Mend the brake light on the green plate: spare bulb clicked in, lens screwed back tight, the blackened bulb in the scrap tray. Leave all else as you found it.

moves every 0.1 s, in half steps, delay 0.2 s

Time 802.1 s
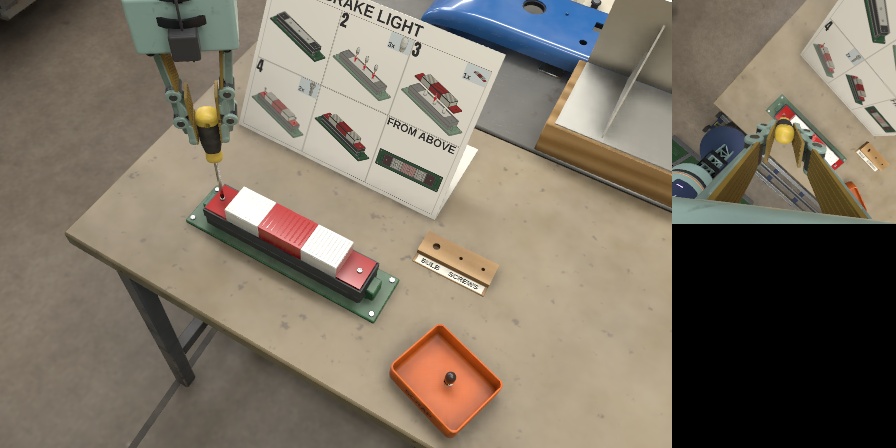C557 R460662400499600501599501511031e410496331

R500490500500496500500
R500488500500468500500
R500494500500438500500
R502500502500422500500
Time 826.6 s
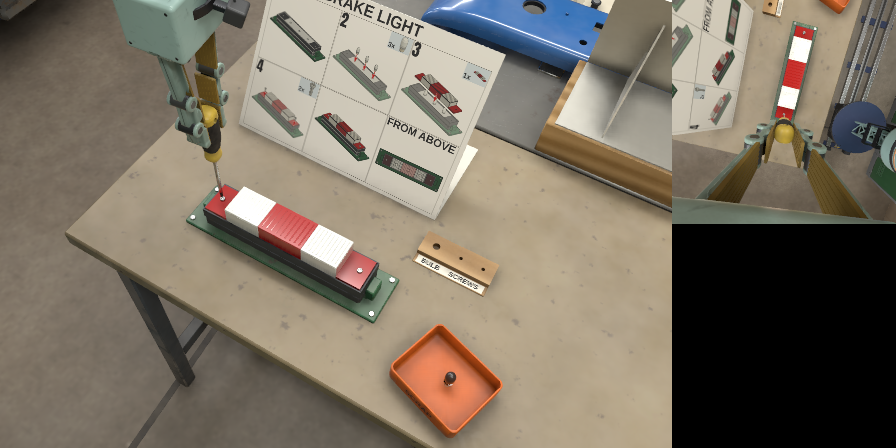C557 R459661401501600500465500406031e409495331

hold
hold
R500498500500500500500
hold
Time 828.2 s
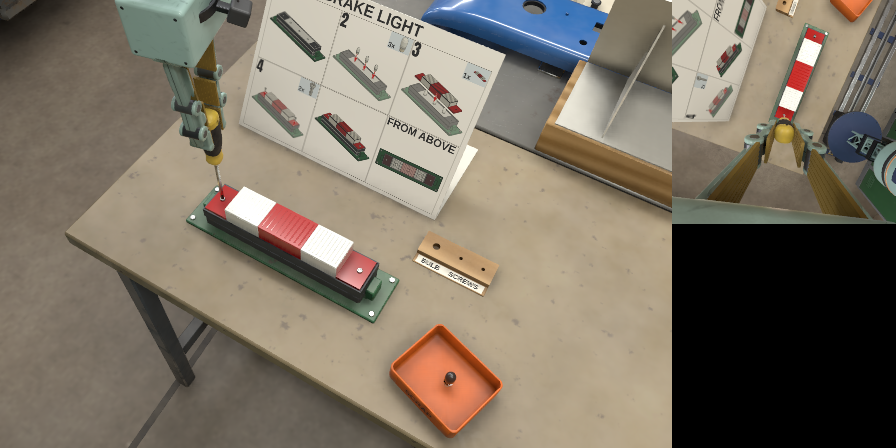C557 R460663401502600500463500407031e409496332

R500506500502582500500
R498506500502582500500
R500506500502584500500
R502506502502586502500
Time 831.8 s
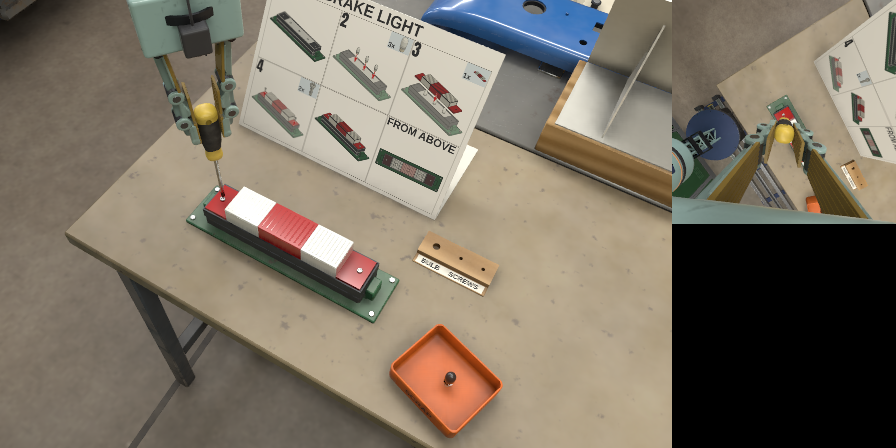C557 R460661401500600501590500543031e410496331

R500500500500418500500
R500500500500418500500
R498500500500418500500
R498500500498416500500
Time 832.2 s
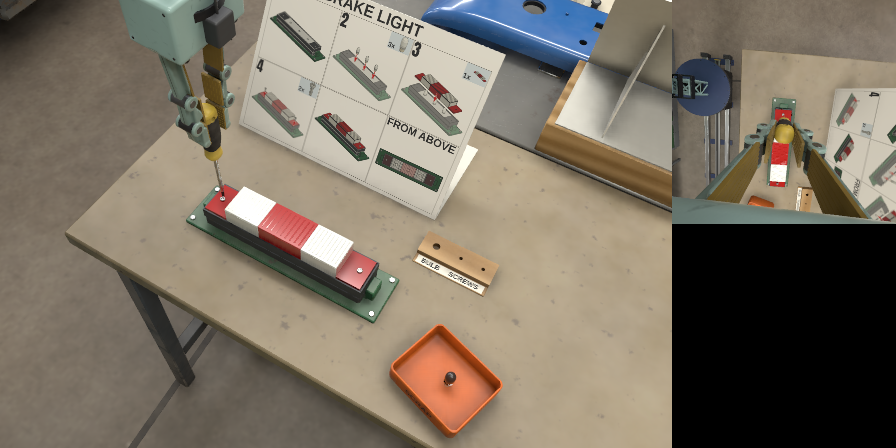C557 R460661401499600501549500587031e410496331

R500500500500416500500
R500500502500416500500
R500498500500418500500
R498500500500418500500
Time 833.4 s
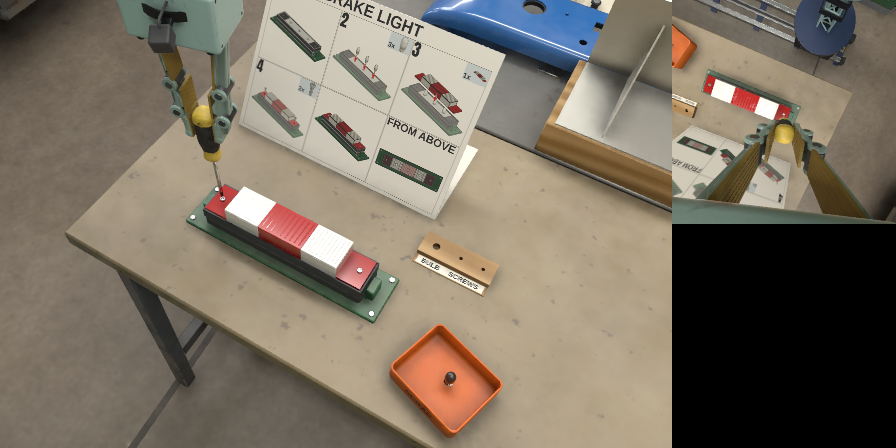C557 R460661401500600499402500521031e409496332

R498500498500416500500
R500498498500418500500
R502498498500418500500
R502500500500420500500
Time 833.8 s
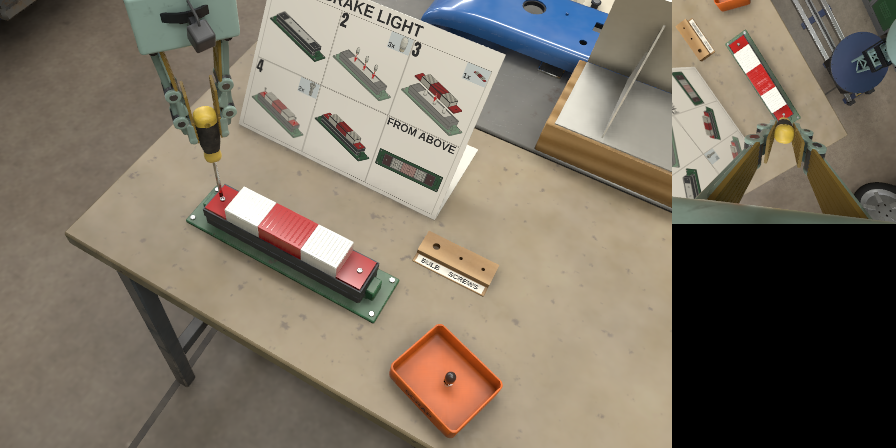C557 R459661401500600499408500460031e409496332

R500500500500420500500
R500500498500420500500
R500500498500420500500
R500500500500420500500
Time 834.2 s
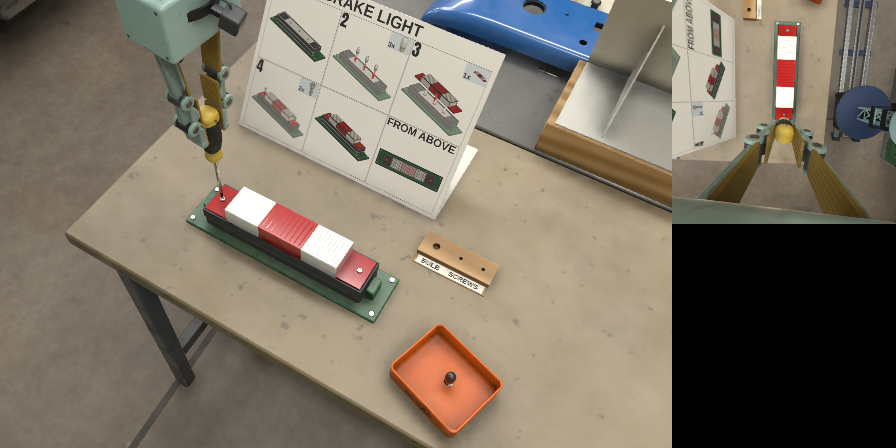C557 R460661401501600500447500415031e409496332

R500500500500420500500
R502498500500422500500
R502498500500446500500
R500500500500478500500
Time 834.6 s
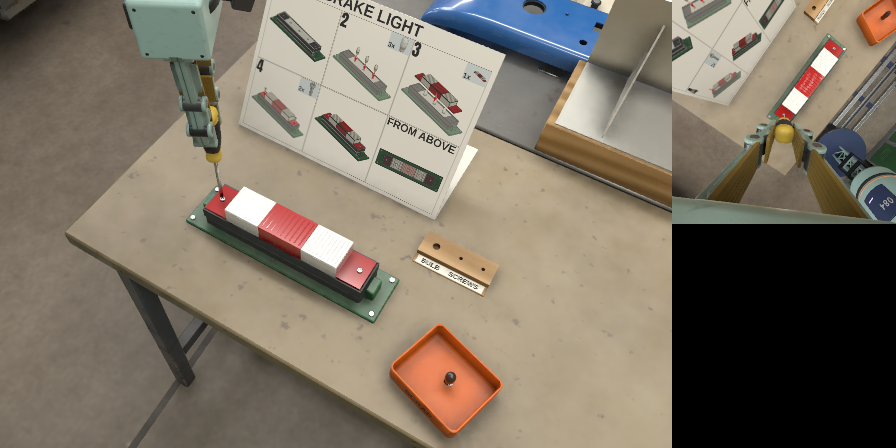C557 R460661401501600500504500400031e409495331

hold
hold
hold
R500502502
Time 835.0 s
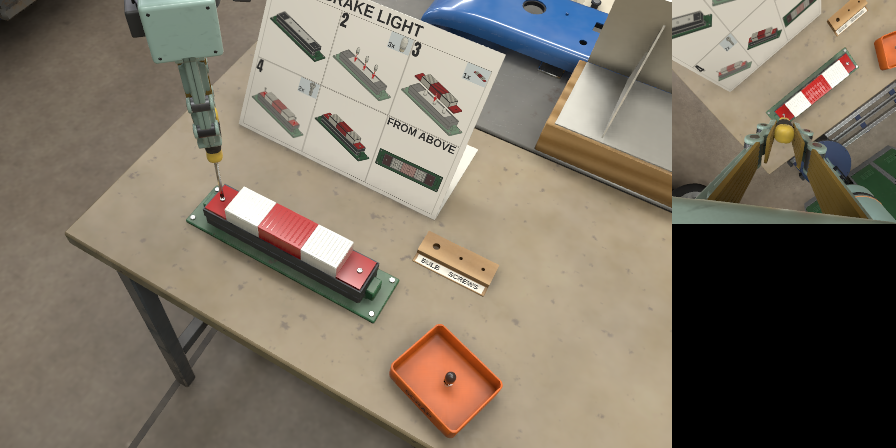C557 R460661400501600500521500402031e409495331

R500508502500498500500
R500514502500504500500
R498510500500534500500
R498506500502566500500
R500506500502580500500
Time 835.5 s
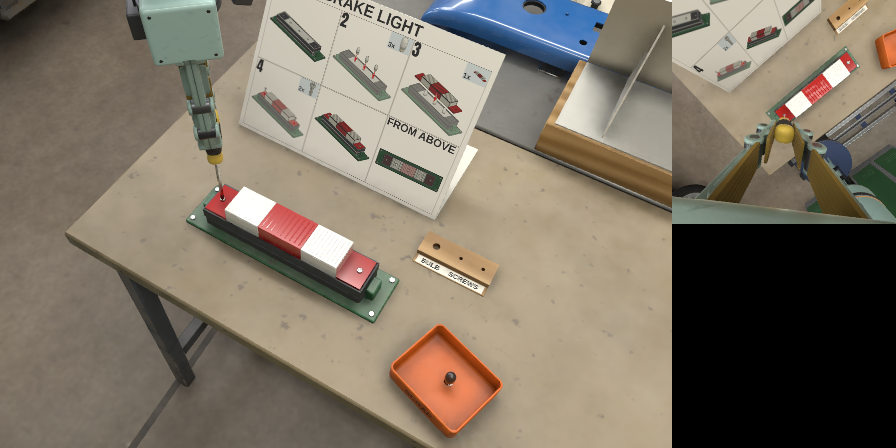C557 R460663401501600500517500401031e410496332

R500506502500582502500
R500506502500584502500
R498506500502584500500
R500506498502582500500
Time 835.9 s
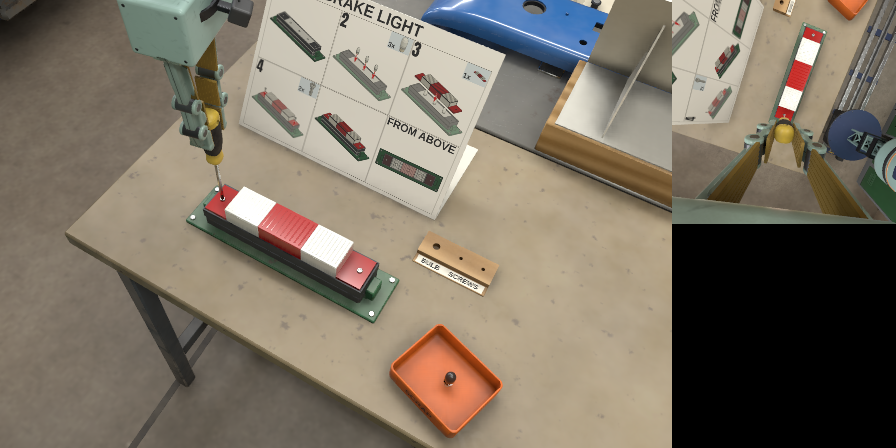C557 R460663401501600499460499408031e409496333

R500506500502584502500
R502506502500584502500
R500506502502584500500
R500506500502584500500
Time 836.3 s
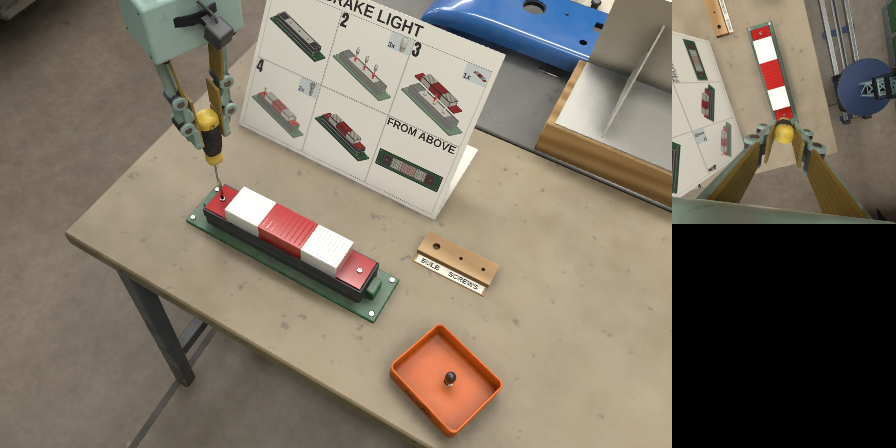C557 R460663401501600499414500448031e409496333

R500506500502584500500
R500506500502584500500
R500506500502584500500
R500506500502584500500
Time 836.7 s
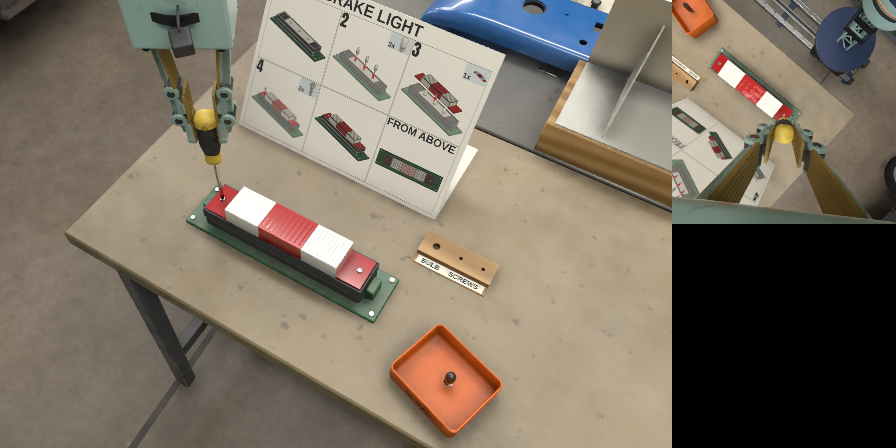C557 R460663401500600498400500507031e410497333

R502506502502586500500
R500506500502578500500
R500506500502558500500
R500506500502542500500
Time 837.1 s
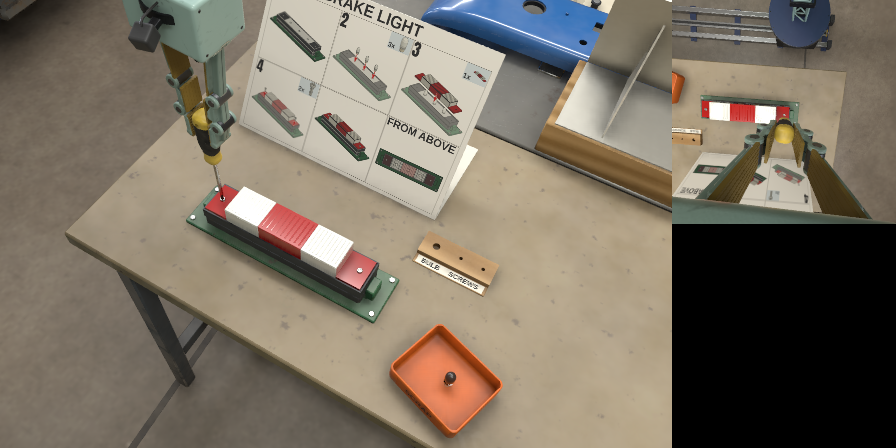C557 R460663401500600498422501562031e410497333

R502506500502534500500
R500500500500498500500
hold
hold
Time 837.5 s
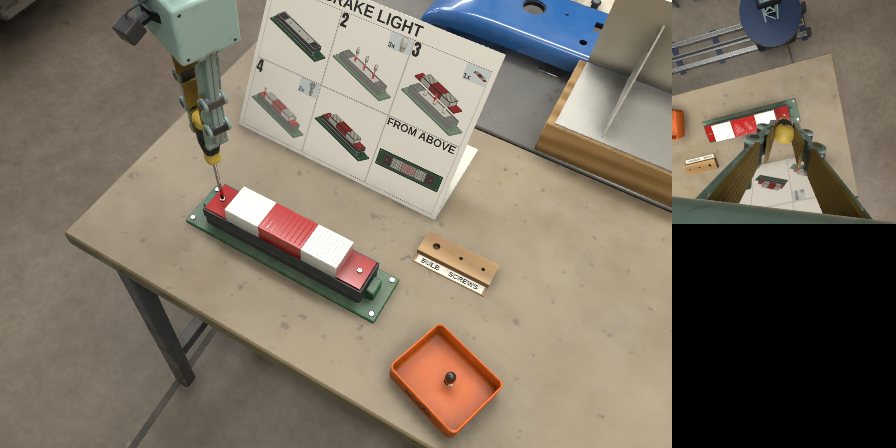C557 R460663401500600498440501580031e410497333

hold
hold
R502502502500534500500
R503504504500568500500
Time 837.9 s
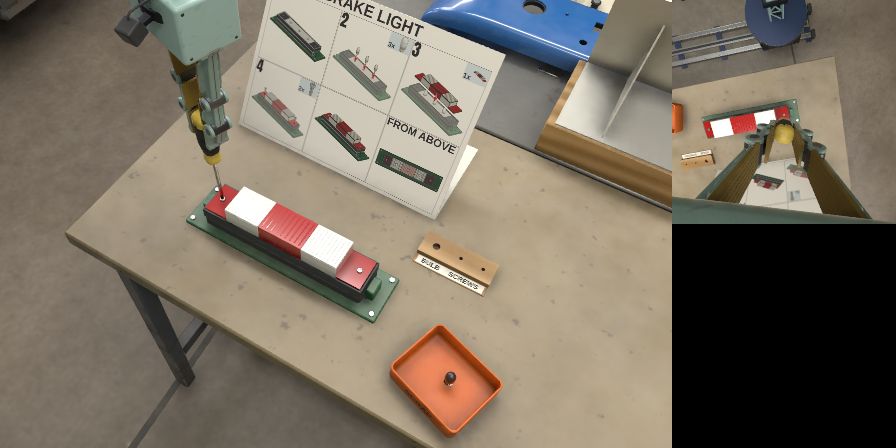C557 R460663401500600498435501576031e410497333

R503504504500556500500
R500504502502526500500
hold
hold
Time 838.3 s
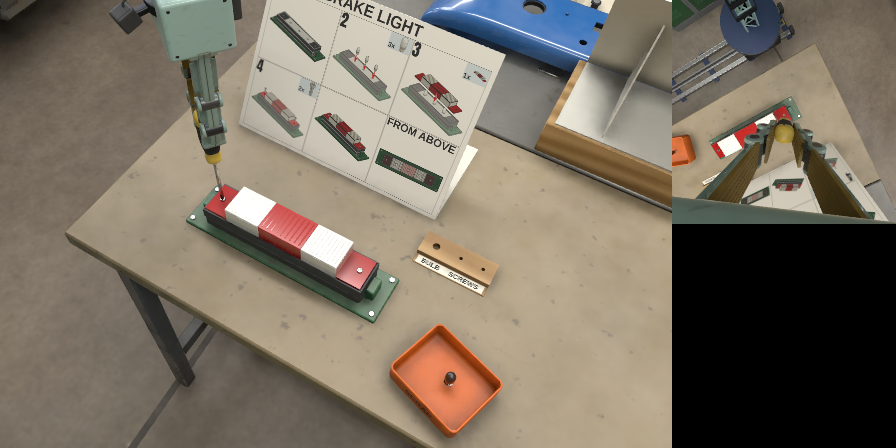C557 R460663402499600497462502593031e411498334

R500478500502502498500
R502452498502496498500
R507434489499478492500
R509442479494458487500
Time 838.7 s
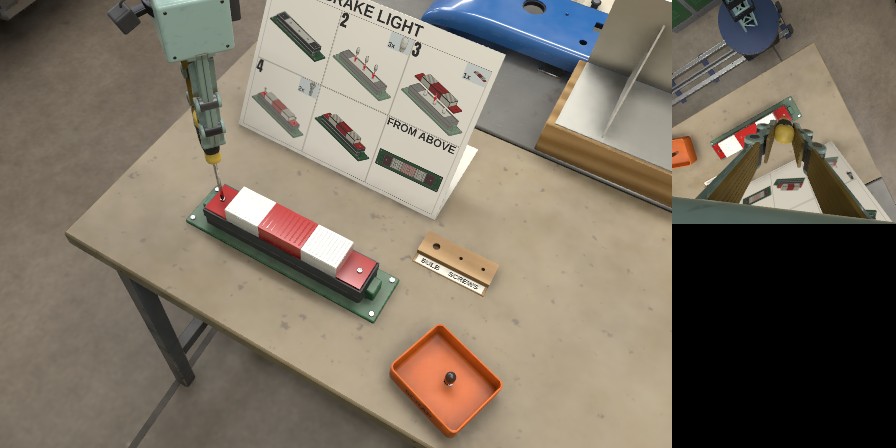C557 R460662402499600498463502593031e410497333

R511476474488442484500
R512488470483434482500
R514496468481430482500
R514504468479430483500
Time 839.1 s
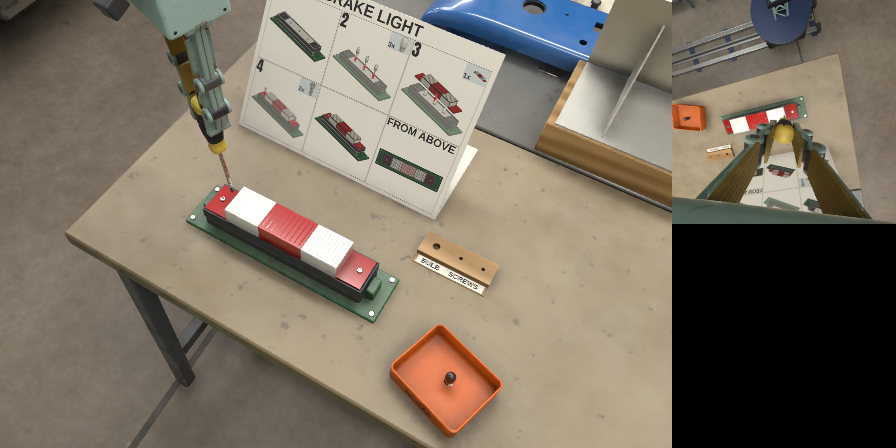C557 R462652397510599495435510576031e404492327

R512508468478432485500
R512512468476432487500
R512516468472430490500
R514518468473430492500
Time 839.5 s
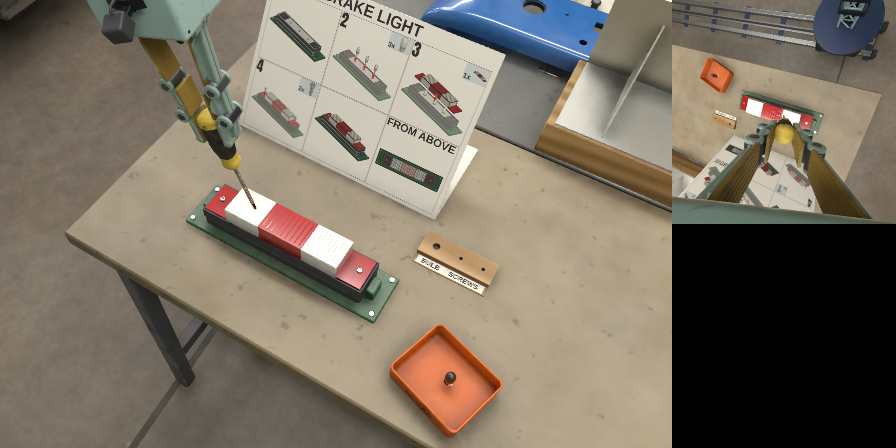C557 R465653390524597491409526533031e399490326

R514520468471432492500
R511522466471434494500
R512526468469434494500
R514528468469434496500
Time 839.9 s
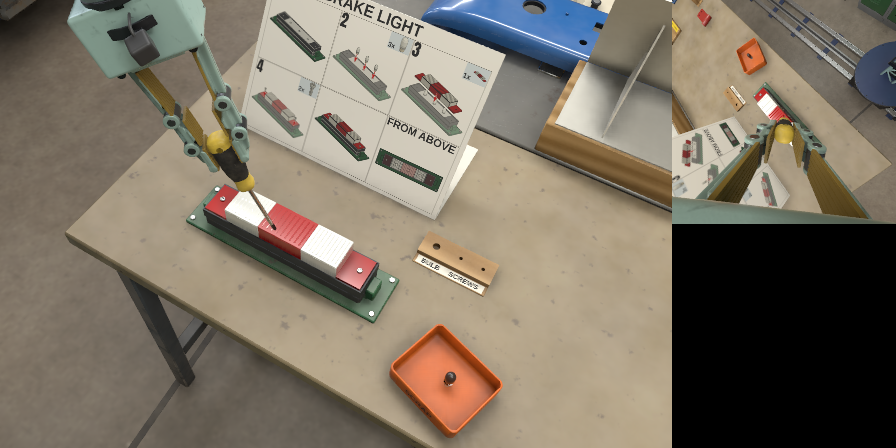C557 R468656384535593488408532479031e398490327

R512532468467434498500
R511534466466434501500
R512544470466436503500
R512552470466440503500
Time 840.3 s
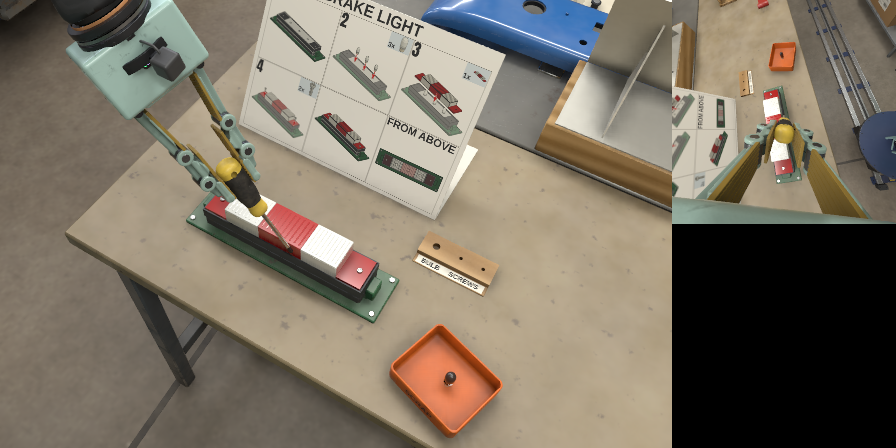C557 R471663377544589486431523432031e399491329

R511556474472450504500
R505554481478464503500
R503552490488480502500
R498550498496492501510
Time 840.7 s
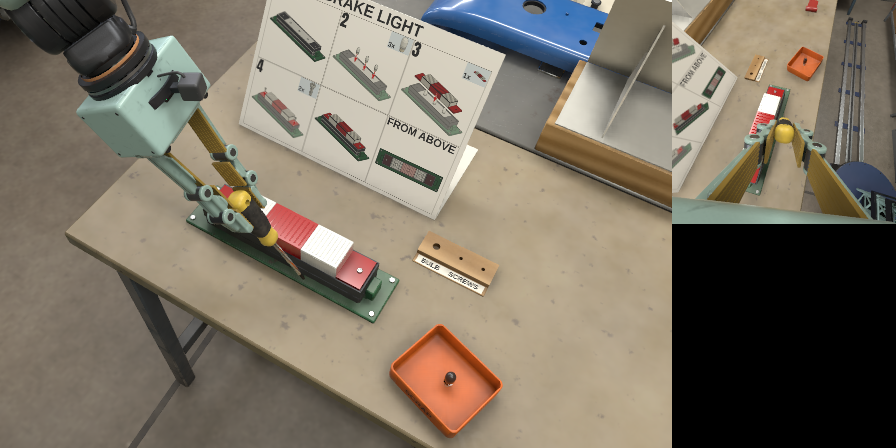C557 R474674371547587486465504407031e404495335

R480540505
R463534511
R452534515
R450542515
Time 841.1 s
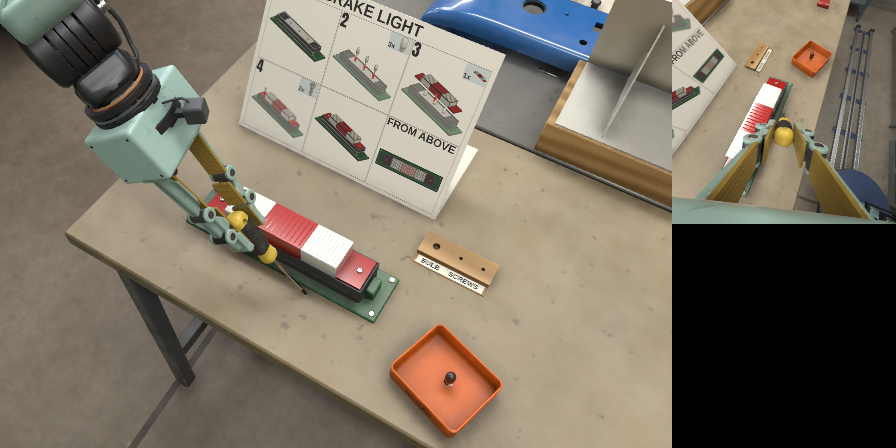C557 R471684371548587485470500404041e407501343

R452548515500500502490
R454552514
R459556512
R463558511
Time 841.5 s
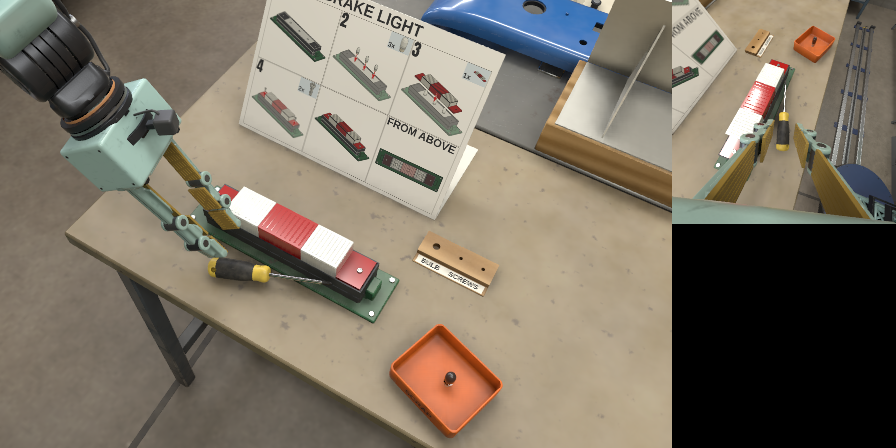C557 R461693374548586485470500404040e404507352

R469558508500500502500
R475554507
R483550506
R488542504
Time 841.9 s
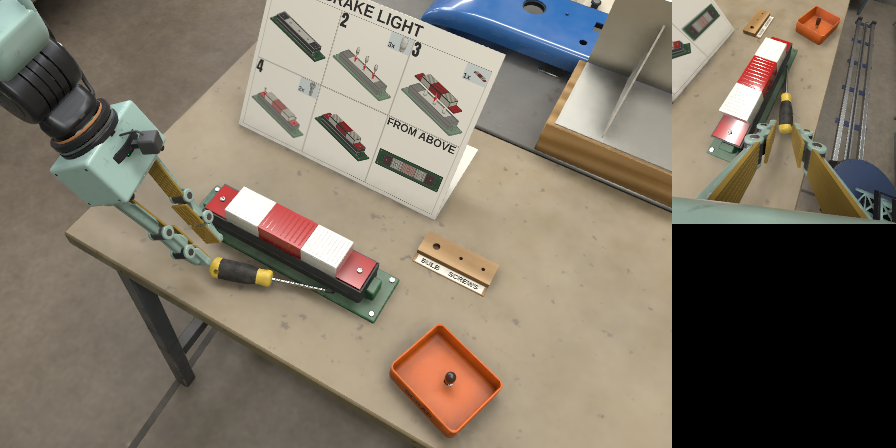C557 R454705376548586485470500405031e403515364

R492528501
R494518501
R498508500
R500506502500500500515
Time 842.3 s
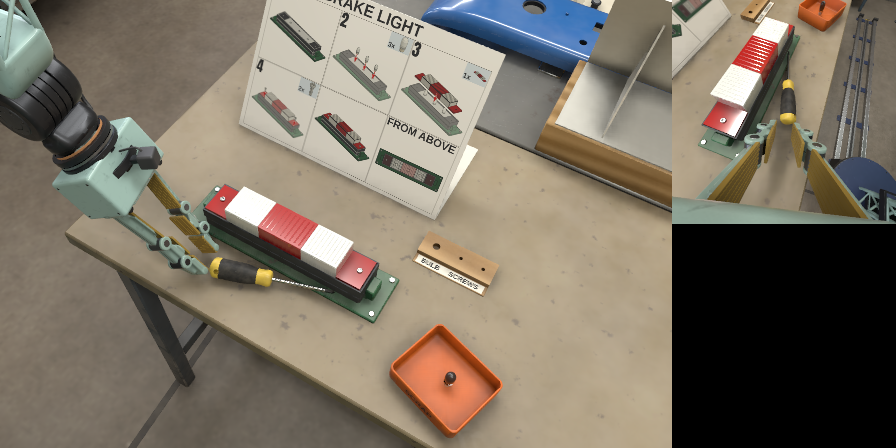C557 R451713377548586485470500405031e403523372

hold
R498502500
hold
hold
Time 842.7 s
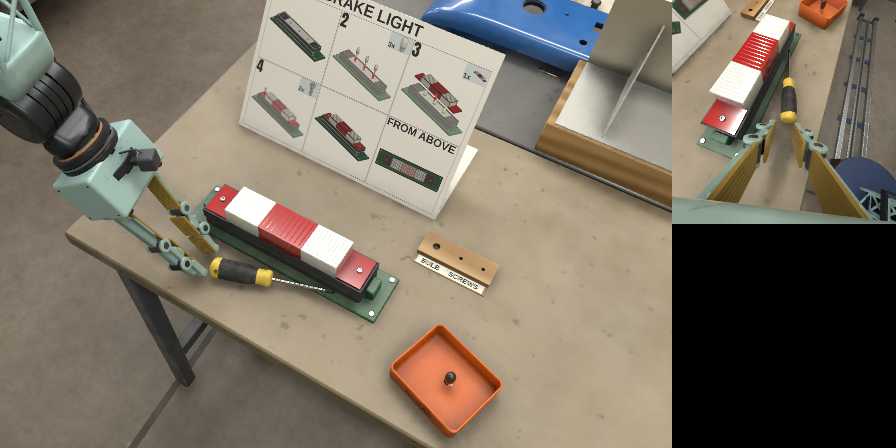C557 R451714377548586485470500405040e403524373

hold
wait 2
R496474503
R490448503500500500540
R484432504500500500540
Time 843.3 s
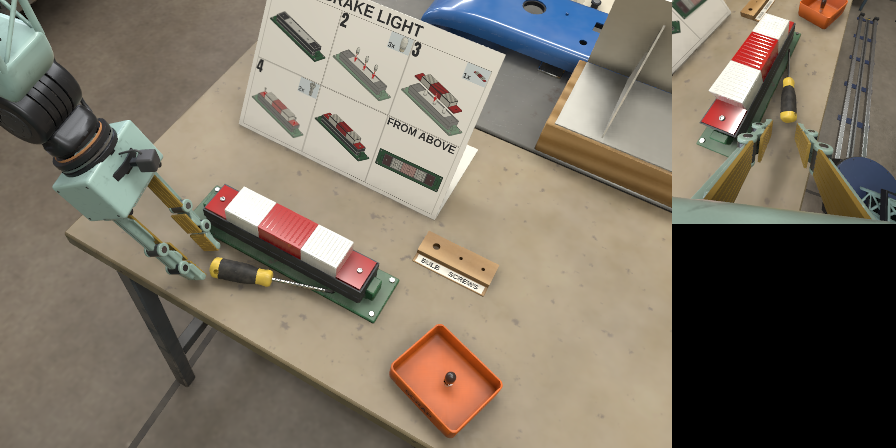C557 R451714377548586485470500405046e403524373

R484430504500500500540
R482424504500500500540
R480416505500500500535
R481422507
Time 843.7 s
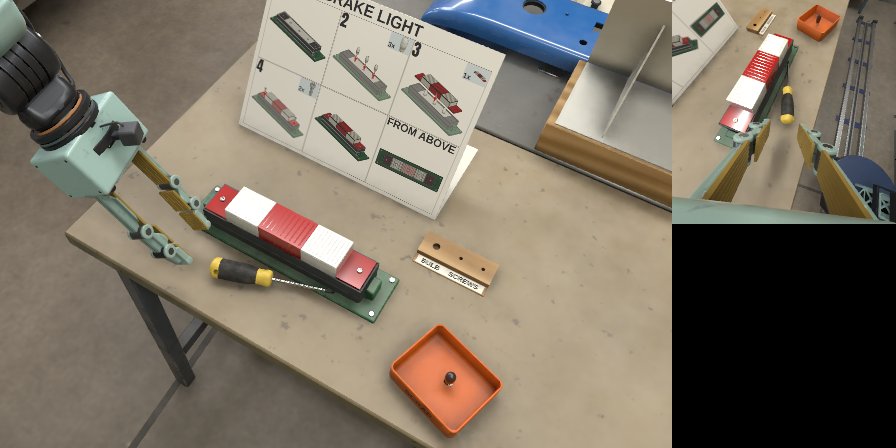C557 R448699378548586486471501404062e397513364

R483432506
R487450506
R492468503
R496486503
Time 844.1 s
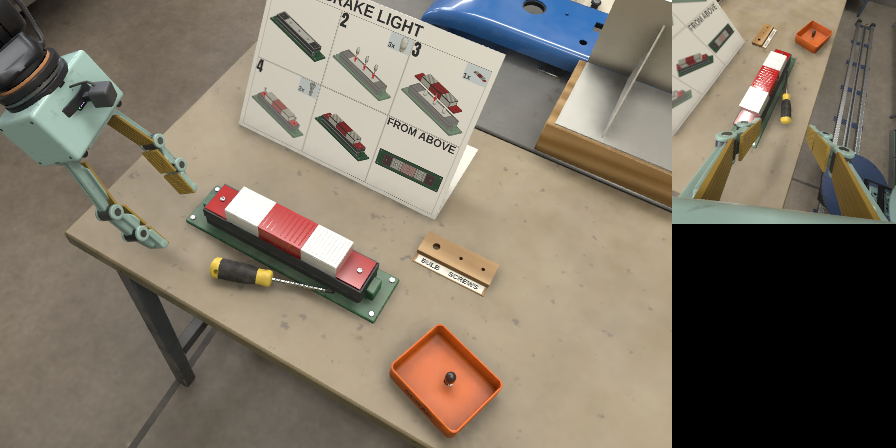C557 R444683379548587487471501404090e389501351

hold
R500500500
hold
R504504497498500500460
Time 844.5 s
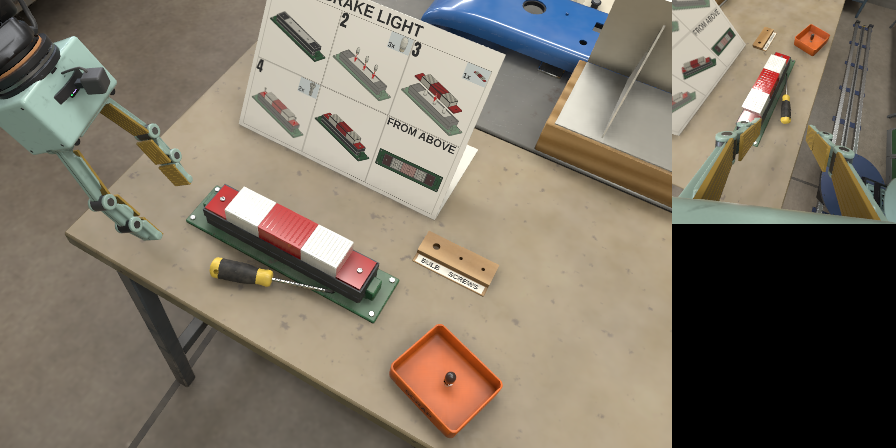C557 R443680380548587486471501404090e387499348

R525528491498496500460
R546556484500494500460
R558572478502492500467
R558570478502490500500
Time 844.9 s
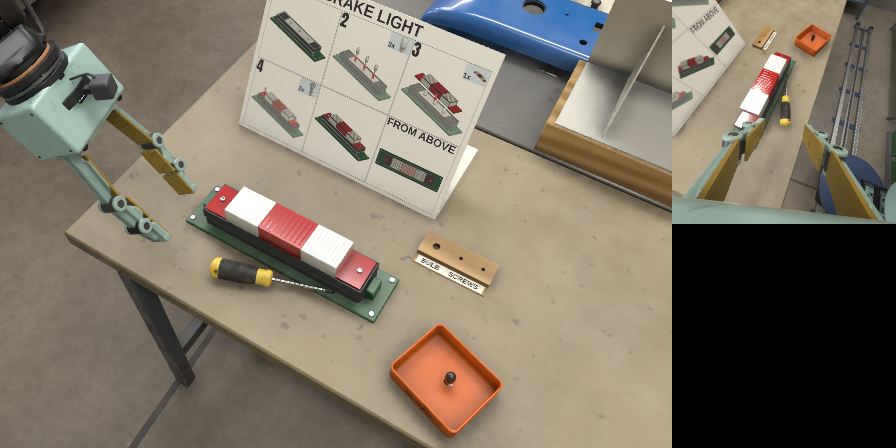C557 R446684379548586486472499404070e389500349

R556568478502490500500
R552566481500492500500
R539562487502494500500
R527558492
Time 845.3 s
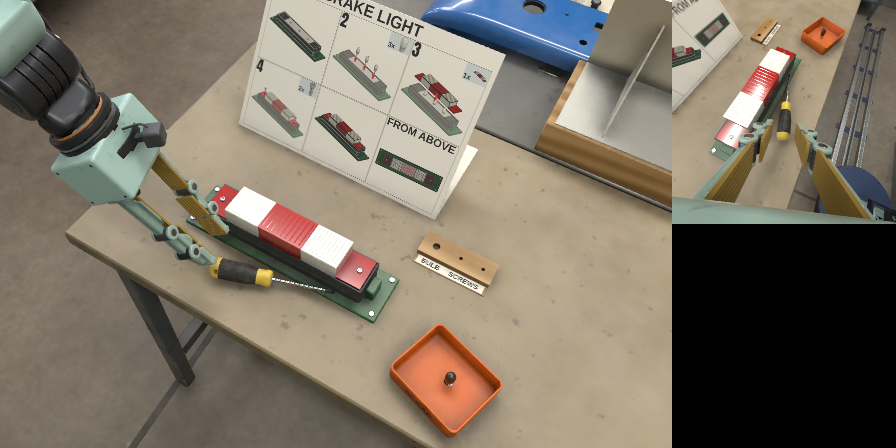C557 R459699374548587488478499402044e403510357

R517552494502498498500
R512546496
R504528499
R502512500
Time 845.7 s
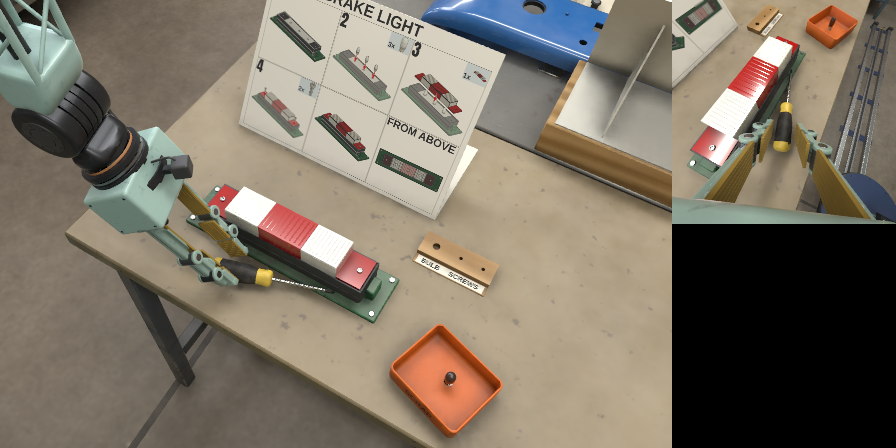C557 R464711372549587490480499402044e413520364

hold
hold
hold
R500500500500500500481
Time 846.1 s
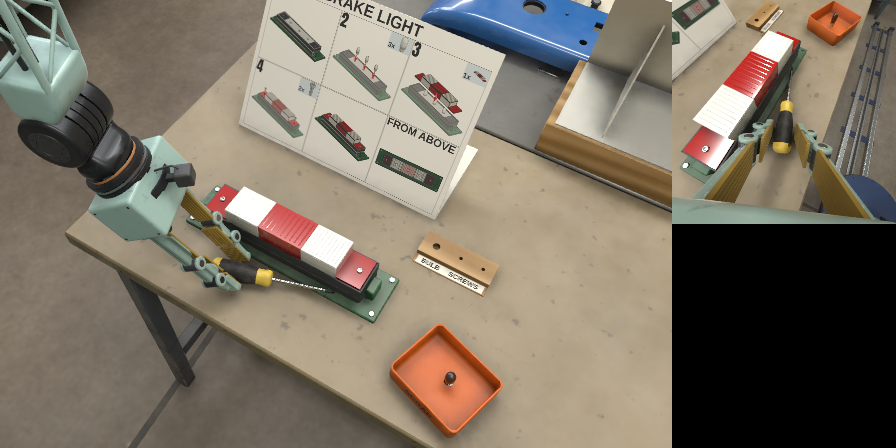C557 R465714372549587490480500402044e415524367

hold
hold
hold
hold
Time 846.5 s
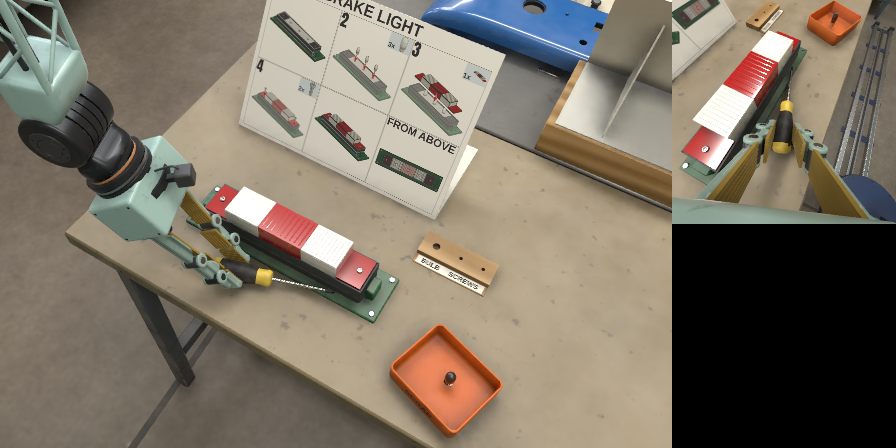C557 R465714372549587490480500402033e415524367

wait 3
R496480503
R491462505500502500500
R472464516500510500490
R453482527500516500500
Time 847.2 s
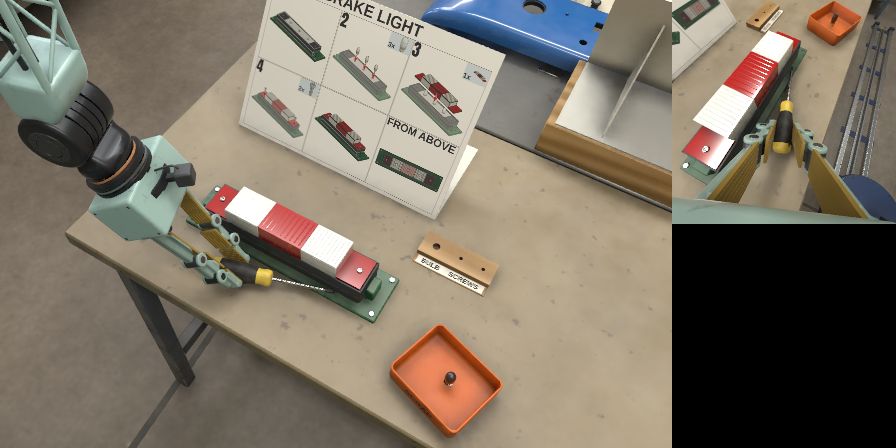C557 R464713372549587490480500402033e415523366

R436494537498522500500
R429498540498524500500
R440510534498520500500
R457518524500514500500
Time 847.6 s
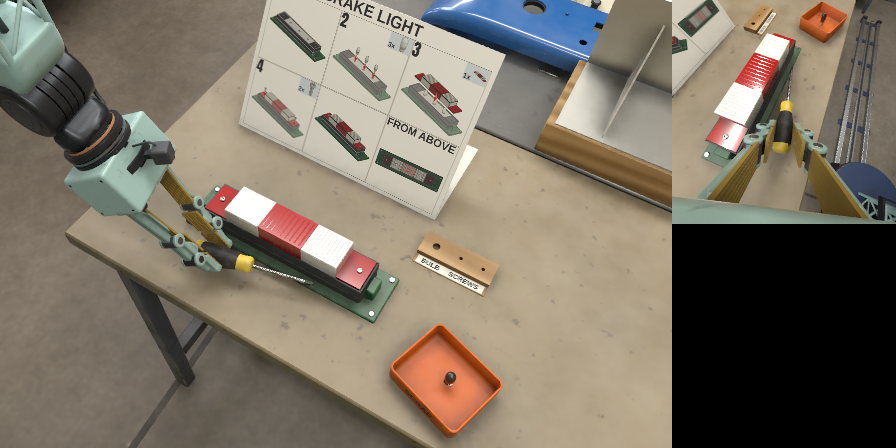C557 R455707377548587485470501405032e405519367

R480528513
R493530505
R500522500500500502500
R500510500500500502513
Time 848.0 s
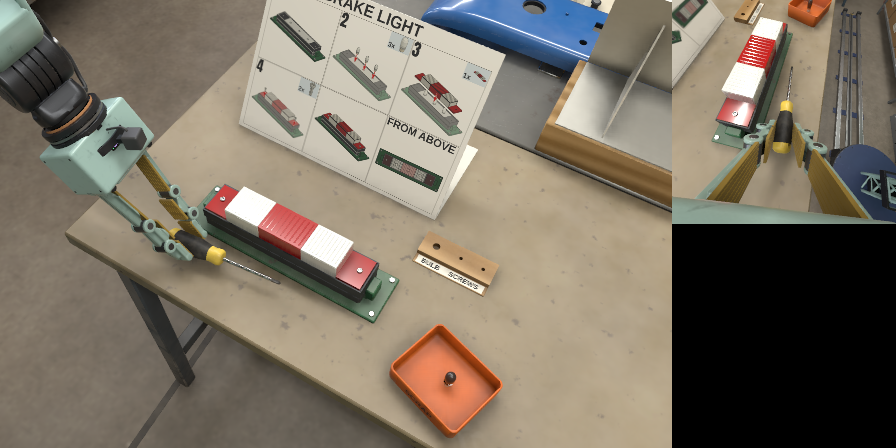C557 R446711383547586479459500409032e397523374

hold
hold
hold
hold
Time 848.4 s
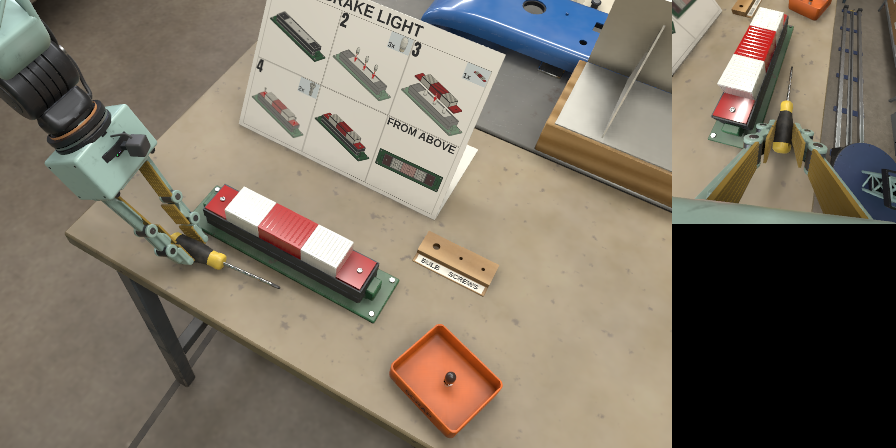C557 R446714383546587479459500409033e399525376

hold
hold
hold
R494476501
R490450503500500500540
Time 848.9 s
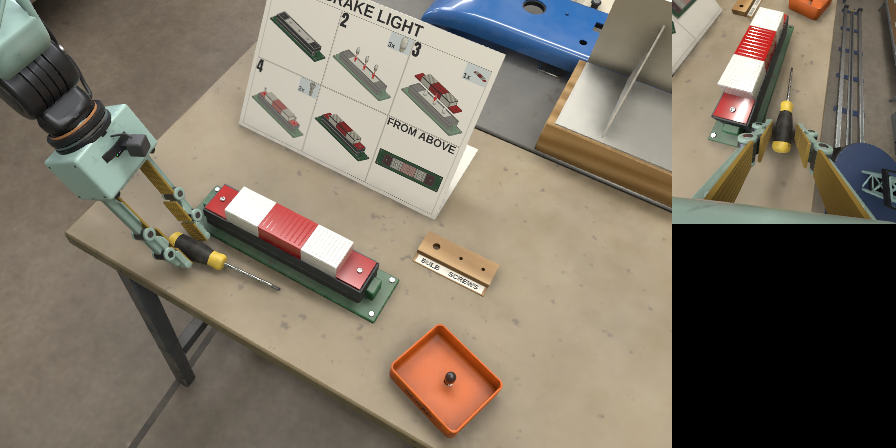C557 R446714383546587480459500409046e399525376

R487432506500500500540
R487430508500500500540
R483422508500502500540
R479416507498502500531
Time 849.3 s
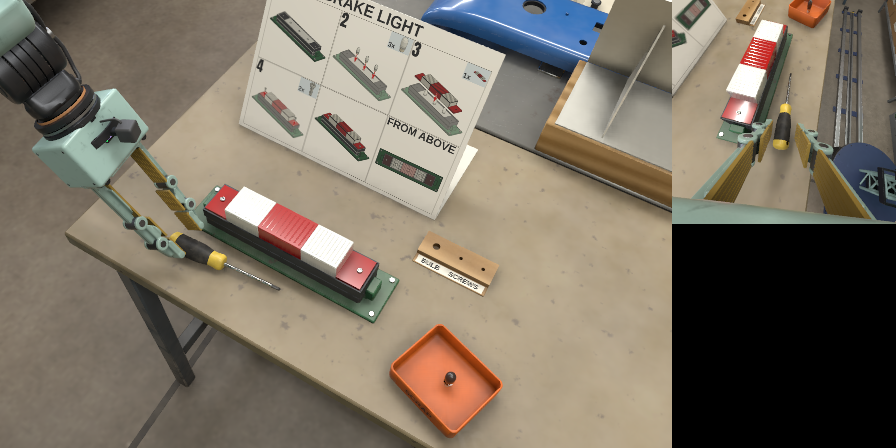C557 R444705383546587480460500408047e395518370

R481422509
R483434508
R489452506
R493468505
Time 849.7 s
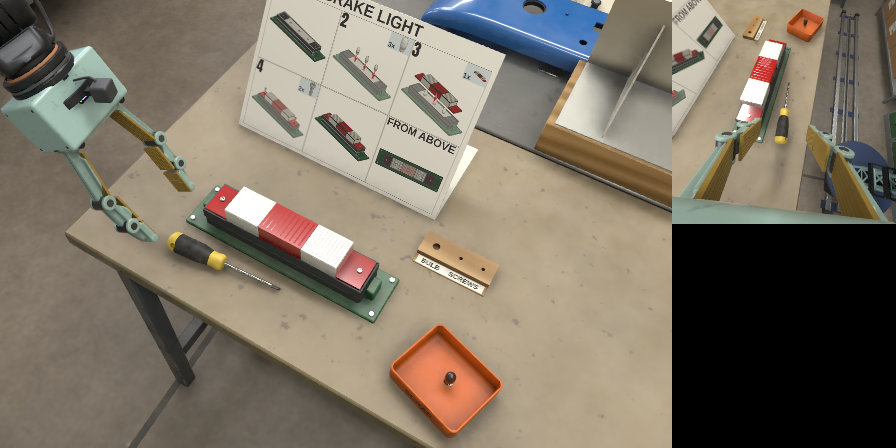C557 R440688385546587480460501409090e388506358

R496484503
hold
R500500500500500500500
hold
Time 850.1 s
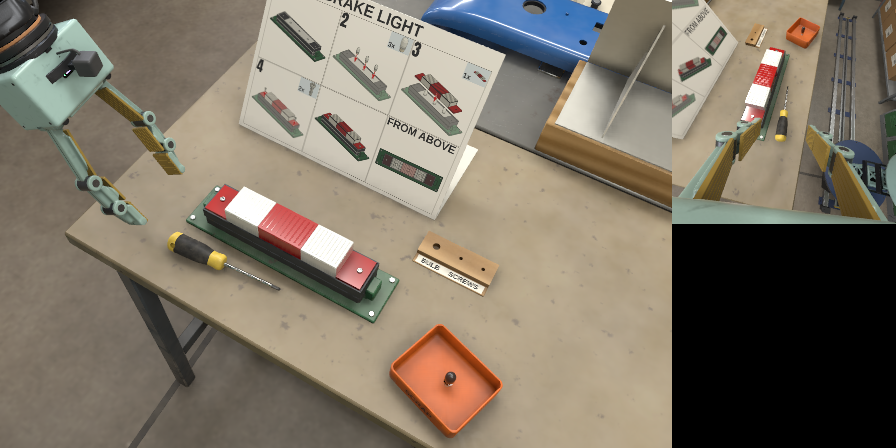C557 R438680386545587480459500409090e385501352

hold
hold
hold
hold
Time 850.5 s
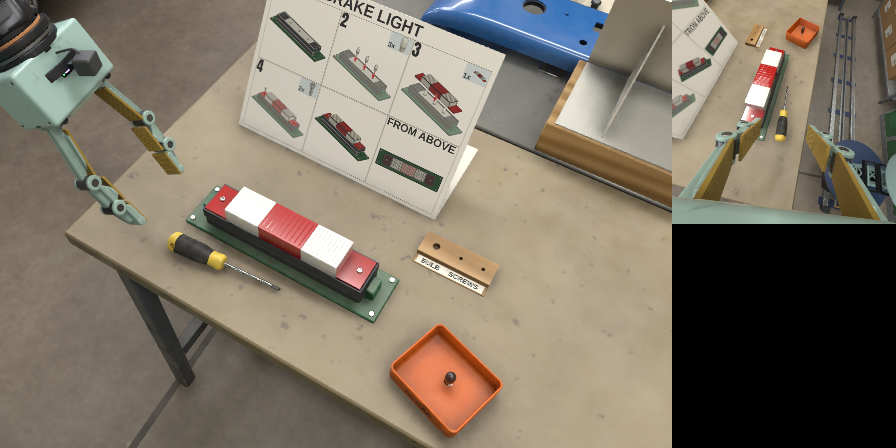C557 R438680386545587480459500409090e385501352

hold
hold
hold
hold
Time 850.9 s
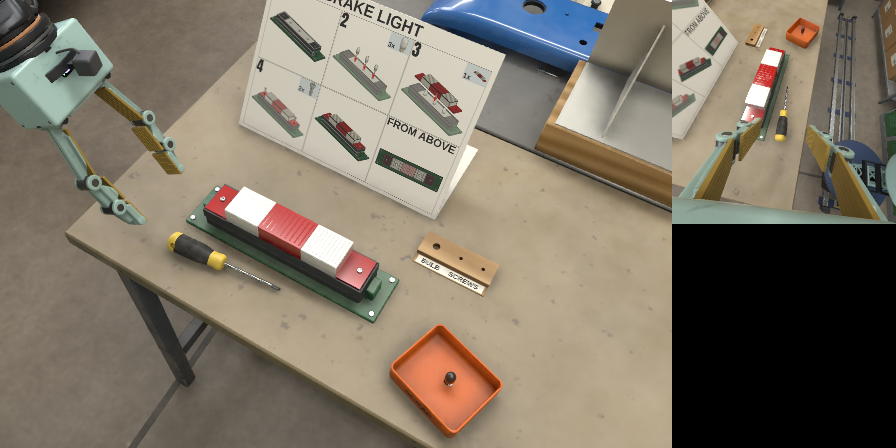C557 R438680386545587480459500409090e385501352

hold
hold
hold
hold
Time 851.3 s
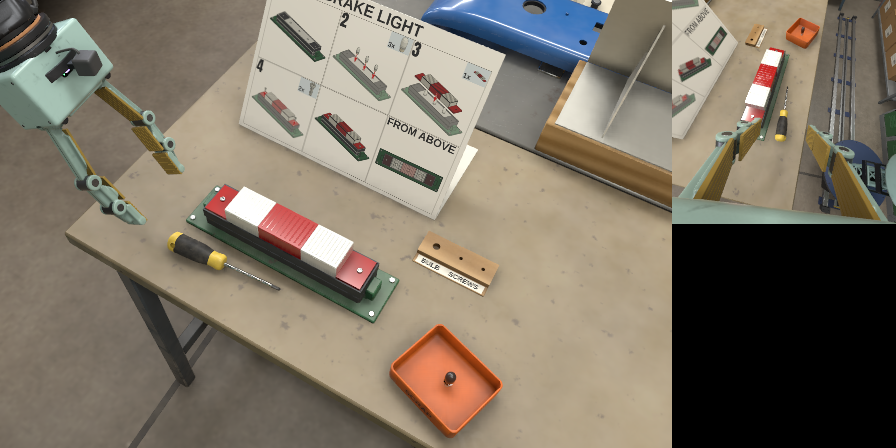C557 R438680386545587480459500409090e385501352

done
